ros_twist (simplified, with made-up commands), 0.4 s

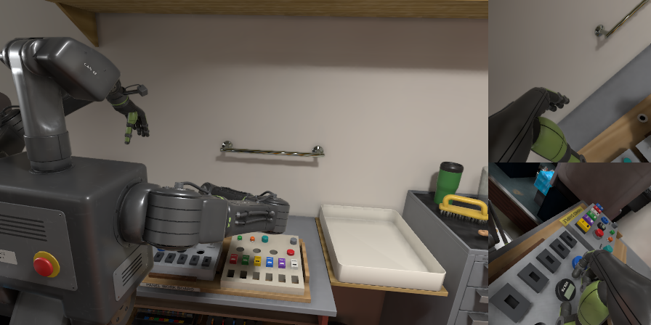R 445 -39 66, -1 -2 -100, -28 96 -2, 27, tips 16 18 106, 16 75 107, 6 45 63, -10 42 56, -22 42 51. L 529 149 427, 0 0 -100, -100 0 0, 96, tips 15 12 123, 21 -106 124, 4 -106 125, -13 -107 122, -28 -104 102. Base. Camera -393 -434 681, 93 20 -31, 22 -98 3

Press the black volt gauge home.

right_twist: {linear: {x: 0.000, y: 0.000, z: 0.005}, angular: {x: 0.00, y: 0.00, z: 0.00}}
right_gripper: {position: 0.026}
right_thumb: {thumb_x: 0.000, thumb_y: 0.002, thumb_z: 0.000}
right_index: {index_x: 0.000, index_y: 0.000, index_z: 0.000}
right_middle: {middle_x: 0.000, middle_y: -0.002, middle_z: 0.020}
right_ring: {ring_x: 0.000, ring_y: -0.003, ring_z: 0.013}
right_little: {little_x: 0.002, little_y: -0.009, little_z: 0.016}
left_twist: {linear: {x: 0.000, y: 0.000, z: 0.000}, angular: {x: 0.00, y: 0.00, z: 0.00}}
left_gripper: {position: 0.096}
left_thumb: {thumb_x: 0.000, thumb_y: 0.000, thumb_z: 0.000}
left_index: {index_x: 0.000, index_y: 0.000, index_z: 0.000}
left_middle: {middle_x: 0.000, middle_y: 0.000, middle_z: 0.000}
left_ring: {ring_x: 0.000, ring_y: 0.000, ring_z: 0.000}
left_little: {little_x: 0.000, little_y: 0.000, little_z: 0.000}
cmd_vel: {linear: {x: 0.000, y: 0.000}, angular: {z: 0.000}}
